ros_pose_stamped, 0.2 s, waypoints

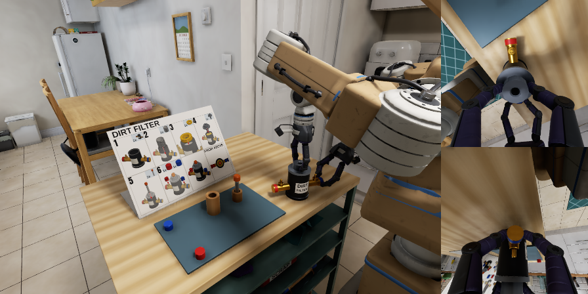R 348 -58 865, 23 53 -82, -92 40 0, 22, tips 0 -18 145, 0 20 146. L 385 26 945, -1 0 -100, 87 -50 -1, 37, tips 0 29 145, 0 -25 146. Base. Camera -60 650 1362, 75 -51 -43, -58 -81 -4
right_pose: {position: {x: 0.3482, y: -0.0585, z: 0.8647}, orientation: {x: -0.521, y: 0.799, z: 0.164, w: 0.252}}
right_gripper: {position: 0.0218}
right_thumb: {thumb_x: 0.0000, thumb_y: -0.0184, thumb_z: 0.1449}
right_index: {index_x: 0.0000, index_y: 0.0200, index_z: 0.1464}
left_pose: {position: {x: 0.3848, y: 0.0260, z: 0.9448}, orientation: {x: -0.866, y: -0.501, z: 0.003, w: 0.001}}
left_gripper: {position: 0.0371}
left_thumb: {thumb_x: 0.0000, thumb_y: 0.0287, thumb_z: 0.1452}
left_index: {index_x: 0.0000, index_y: -0.0250, index_z: 0.1459}
base: {forward: 0.0000, left: 0.0000, turn_left: 0.000}

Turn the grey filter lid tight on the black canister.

right_pose: {position: {x: 0.3485, y: -0.0582, z: 0.8655}, orientation: {x: -0.522, y: 0.798, z: 0.165, w: 0.253}}
right_gripper: {position: 0.0069}
right_thumb: {thumb_x: 0.0000, thumb_y: 0.0108, thumb_z: 0.1293}
right_index: {index_x: 0.0000, index_y: -0.0233, index_z: 0.1212}
left_pose: {position: {x: 0.3842, y: 0.0254, z: 0.9440}, orientation: {x: -0.959, y: -0.285, z: 0.005, w: 0.004}}
left_gripper: {position: 0.0223}
left_thumb: {thumb_x: 0.0000, thumb_y: -0.0022, thumb_z: 0.1331}
left_index: {index_x: 0.0000, index_y: 0.0196, index_z: 0.1220}
base: {forward: 0.0002, left: -0.0001, turn_left: -0.001}
